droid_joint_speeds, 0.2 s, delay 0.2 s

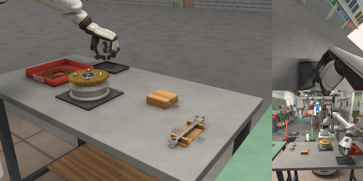R joints -23 45 65 -58 61 59, 821 209 41, 4 -2 -100, 85 -53 5, 0, tips 24 51 154, 26 78 157, 9 63 92, -15 59 82, -31 59 74. Torso joints 409. Base. Camera 18 -751 409, 66 64 -39, 69 -73 -1

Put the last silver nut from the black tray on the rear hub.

[0.04, -0.42, 0.40, 0.02, -0.01, -0.04, 1.00, 0.000, 0.000, 0.000, 0.000, 0.000, 0.000, 0.000, 0.000, 0.000, 0.000, 0.000, 0.000, 0.000, 0.000, 0.000, 0.000, 0.000, 0.000, 0.00]
